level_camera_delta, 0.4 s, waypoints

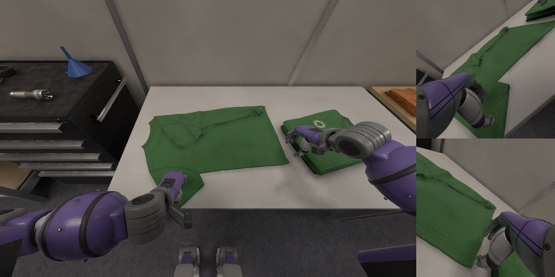R 331 458 290, 0 100 0, -10 0 99, 46, tips 15 17 124, 21 78 125, 4 77 125, -12 78 122. L -97 509 139, 1 100 0, -10 0 -100, 36, tips 15 -22 125, 21 -72 125, 4 -72 125, -12 -73 122. Base. Head 0 54. Camera 1359, 0 81 59, 100 0 0

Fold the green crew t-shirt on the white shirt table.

R500503500500500500498t500503500i500498500m500498500r500497500 L498504493500498501501t500499500i500500500m500500500r500501500 B500500500
